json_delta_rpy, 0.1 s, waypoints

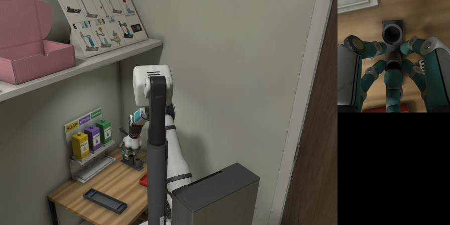R 709 -120 844, 26 5 -96, -61 -76 -20, 32, tips 0 -31 146, 29 -10 146, 12 16 149, 12 -17 93, -20 -5 149. Camera -601 530 1802, 74 -51 -43, -56 -83 2

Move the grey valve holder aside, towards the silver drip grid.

{"arm": {"position": {"x": 0.1, "y": 0.5, "z": -2.9}, "rotation": {"roll": 0.2, "pitch": -0.4, "yaw": 0.1}, "grip": 0.11, "thumb": {"thumb_x": 0.0, "thumb_y": -0.1, "thumb_z": 0.0}, "index": {"index_x": -0.9, "index_y": 0.6, "index_z": 0.0}, "middle": {"middle_x": -13.6, "middle_y": -12.7, "middle_z": -9.2}, "ring": {"ring_x": 0.4, "ring_y": 0.1, "ring_z": 0.2}, "little": {"little_x": 16.2, "little_y": 9.2, "little_z": -9.1}}}
